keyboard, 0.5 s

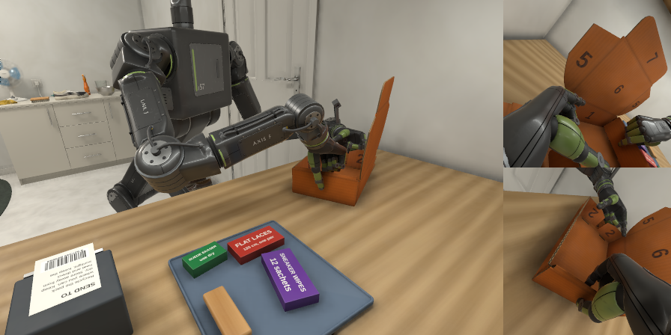R 177 304 635, 12 99 -9, 59 0 81, 7, tips 15 32 124, 15 62 125, 6 44 63, -10 43 57, -21 41 52. L 295 267 816, -51 11 -85, -86 1 51, 70, tips 15 12 123, 15 -101 125, 6 -44 74, -10 -40 66, -22 -39 60. Base. Camera 349, -1 38 93, 100 3 0

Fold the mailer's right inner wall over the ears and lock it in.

R> r2 x7 thumb 0 2 -1 index 1 -4 -1 middle 0 0 1 ring 0 -1 1 little 0 0 1 L> middle 1 0 0
